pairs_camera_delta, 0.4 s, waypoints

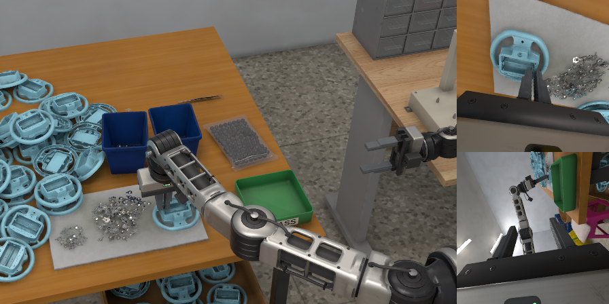R 324 14 1760, -96 17 -24, -3 74 67, 60. L -150 120 1754, -9 62 78, -95 18 -25, 6. Camera 1304, 3 -75 -66

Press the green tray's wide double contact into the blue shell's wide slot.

R: position x=+0 y=+0 z=+0 | L: position x=+1 y=-19 z=-23 rotation rx=+2.7 ry=-0.5 rz=+0.7 grip=+37
